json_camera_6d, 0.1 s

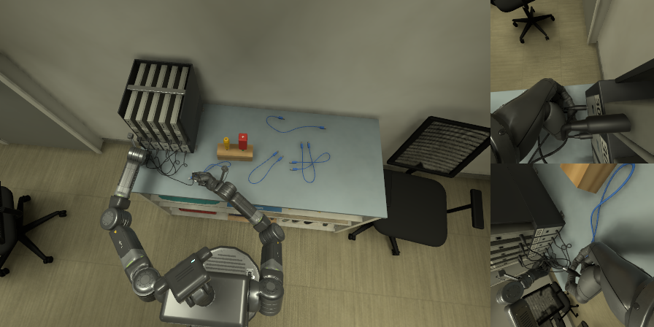R -268 58 1313, -99 -15 1, 5 -25 97, 0, tips 18 36 106, 19 55 108, 7 45 63, -10 42 56, -22 42 51. L -533 -55 1449, 36 -17 92, 87 -31 -39, 0, tips 15 -37 105, 19 -51 108, 6 -45 62, -10 -43 56, -22 -42 51. Base. Camera 1354, 1 -36 -93
{"right": {"position": [-0.268, 0.058, 1.313], "rotation": [0.147, -0.956, -0.254, 0.049, -0.249, 0.967], "gripper": 0.000, "thumb": [0.018, 0.036, 0.106], "index": [0.019, 0.055, 0.108], "middle": [0.007, 0.045, 0.063], "ring": [-0.010, 0.042, 0.056], "little": [-0.022, 0.042, 0.051]}, "left": {"position": [-0.533, -0.055, 1.449], "rotation": [-0.349, -0.936, -0.040, 0.867, -0.306, -0.393], "gripper": 0.000, "thumb": [0.015, -0.037, 0.105], "index": [0.019, -0.051, 0.108], "middle": [0.006, -0.045, 0.062], "ring": [-0.010, -0.043, 0.056], "little": [-0.022, -0.042, 0.051]}, "base": [0.000, 0.000, 0.000]}

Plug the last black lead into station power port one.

{"right": {"position": [-0.268, 0.058, 1.313], "rotation": [0.147, -0.956, -0.253, 0.049, -0.249, 0.967], "gripper": 0.000, "thumb": [0.019, 0.048, 0.100], "index": [0.022, 0.043, 0.100], "middle": [0.007, 0.045, 0.063], "ring": [-0.010, 0.042, 0.056], "little": [-0.021, 0.041, 0.051]}, "left": {"position": [-0.532, -0.057, 1.450], "rotation": [-0.347, -0.937, -0.042, 0.867, -0.304, -0.395], "gripper": 0.000, "thumb": [0.018, -0.048, 0.100], "index": [0.021, -0.040, 0.100], "middle": [0.006, -0.045, 0.062], "ring": [-0.011, -0.044, 0.056], "little": [-0.021, -0.042, 0.051]}, "base": [0.000, 0.000, 0.000]}
